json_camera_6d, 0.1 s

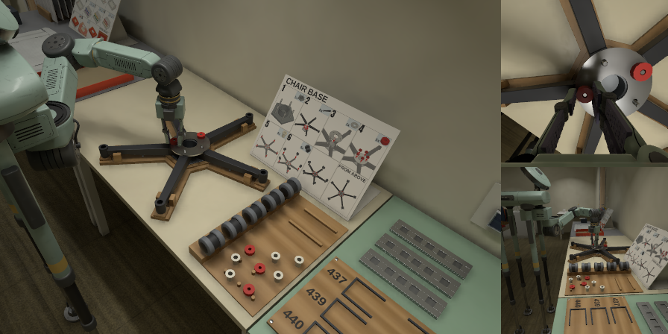R -256 -96 1225, -6 75 66, 100 2 6, 26. Base. Camera 828, 6 -75 -66
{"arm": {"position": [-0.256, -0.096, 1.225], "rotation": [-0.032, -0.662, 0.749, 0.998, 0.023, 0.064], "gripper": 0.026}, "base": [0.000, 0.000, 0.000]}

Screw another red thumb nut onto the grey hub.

{"arm": {"position": [-0.255, -0.097, 1.224], "rotation": [0.471, -0.563, 0.679, 0.880, 0.350, -0.320], "gripper": 0.017}, "base": [0.000, 0.000, 0.000]}
